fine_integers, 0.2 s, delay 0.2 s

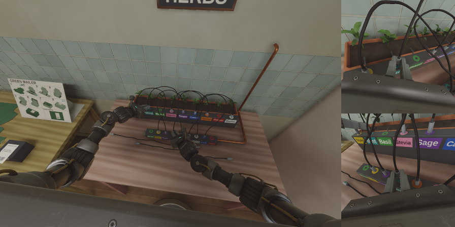R 560 42 68, 77 43 -47, 50 -87 0, 11. L 697 240 133, 76 -44 -47, -50 -86 -1, 11. Base. Camera 126 10 802, 62 8 -78, 12 -99 0
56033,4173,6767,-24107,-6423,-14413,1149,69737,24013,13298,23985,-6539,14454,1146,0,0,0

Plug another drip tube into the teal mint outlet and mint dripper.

56105,4079,5616,-24168,-6444,-14333,47,69757,24091,12025,24066,-6515,14304,30,0,0,-1
